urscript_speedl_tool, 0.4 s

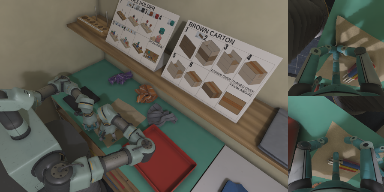R -151 1006 622, 0 100 0, -70 0 71, 50, tips 0 -33 147, 28 16 147, -29 16 147. L -275 1033 700, 0 100 1, -26 -1 97, 0, tips 0 12 143, 5 -2 141, -5 -2 141. Base. Camera 1043, 4 71 70, 100 -6 0

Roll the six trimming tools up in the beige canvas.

speedl(in_tool([-0.001, -0.004, -0.005, 0.00, 0.00, 0.00]), a=5) # right
rq_move(165) # right
set_thumb([0.000, 0.000, 0.000]) # right
set_index([0.000, 0.000, 0.000]) # right
set_middle([0.000, 0.000, 0.000]) # right
speedl(in_tool([0.000, 0.001, -0.006, 0.00, 0.00, 0.00]), a=5) # left
rq_move(255) # left
set_thumb([0.000, 0.021, 0.019]) # left
set_index([0.027, -0.016, 0.027]) # left
set_middle([-0.026, -0.014, 0.025]) # left
set_base([0.000, 0.000, 0.000])
